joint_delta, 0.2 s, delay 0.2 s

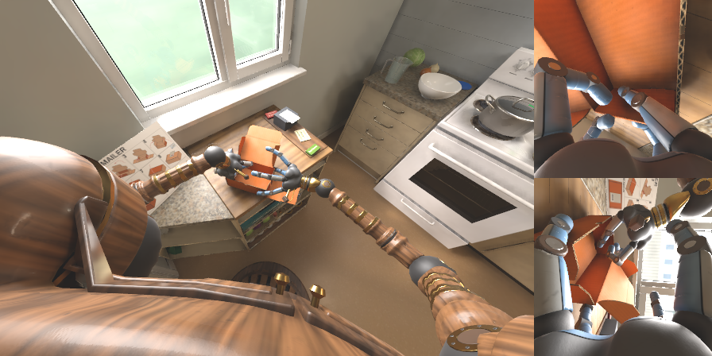R joints 51 40 -107 100 121 -27 -40, 561 176 128, 11 99 -11, 71 0 71, 195, tips 0 -114 178, 104 0 181, 0 104 181, -114 2 177. L joints 88 54 -112 124 30 -75 69, 586 343 35, 44 1 -90, -80 -44 -40, 15, tips 0 1 179, 35 0 132, 0 -34 132, -34 0 133. Torso joints 445. Base. Camera 101 22 816, 52 16 -84, 30 -96 0

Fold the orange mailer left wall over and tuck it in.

R501497500500501499498500t500502500i500500500m500499500r504498502 L489502502506497485502502t500501500i500500500m497499506r503503500 B500500500
